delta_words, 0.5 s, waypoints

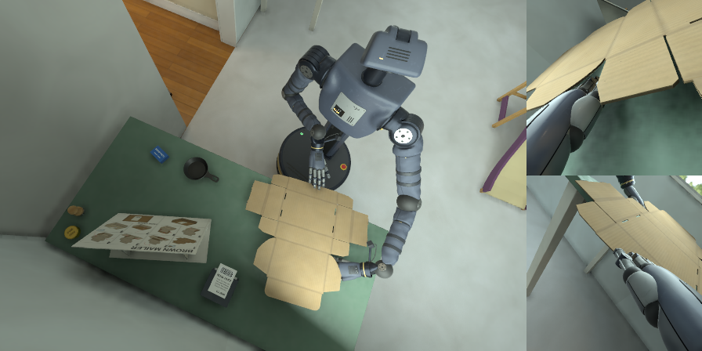R 342 1249 390, 1 97 -25, 6 -25 -97, 29, tips 56 104 74, 27 144 97, 5 153 102, -17 145 97, -40 123 85. L 385 1232 -71, -36 93 -2, 93 36 6, 29, tips 55 -104 74, 27 -143 97, 4 -153 102, -18 -145 98, -40 -123 85. Base. Camera 1981, 5 96 28, 100 -5 0

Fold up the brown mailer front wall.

R away 1 tipaway 1 close 2i501500500m500497504r500501500l500500500 L right 6 near 24 ccw 5 close 1t500500500i500501501m500500500r500501500l500500500 B500500500
